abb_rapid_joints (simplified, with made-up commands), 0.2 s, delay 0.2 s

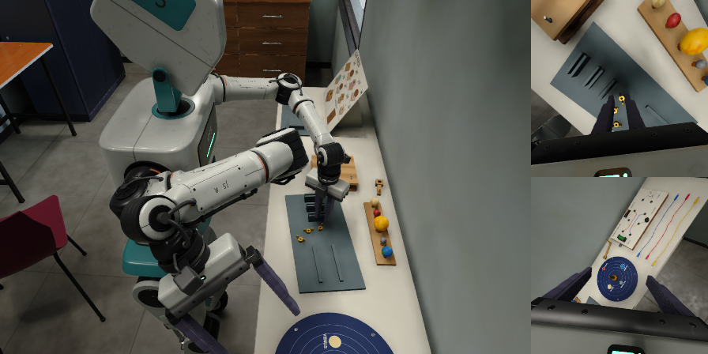R joints 109 -14 60 133 87 112 -50, 312 -465 403, 55 -15 -82, -79 -42 -45, 128. L joints 80 27 -97 92 -100 79 124, 468 106 64, 0 0 -100, 85 -52 0, 24. Torso joints 393. Base. Camera 351 -745 986, -6 74 -67, 100 8 -1
T_ROB_R: MoveAbsJ [109.1,-13.7,59.6,132.6,87.0,111.6,-50.3], v10, fine, tool0;
T_ROB_R: g_MoveTo 128.0;
T_ROB_L: MoveAbsJ [79.9,27.2,-97.0,91.5,-99.5,78.9,124.2], v10, fine, tool0;
T_ROB_L: g_MoveTo 23.6;
Set_torso [393.1];
Set_base [0.0,0.0,0.0];

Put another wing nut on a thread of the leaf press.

T_ROB_L: MoveAbsJ [78.9,25.4,-96.9,90.9,-100.4,78.8,131.9], v40, fine, tool0;
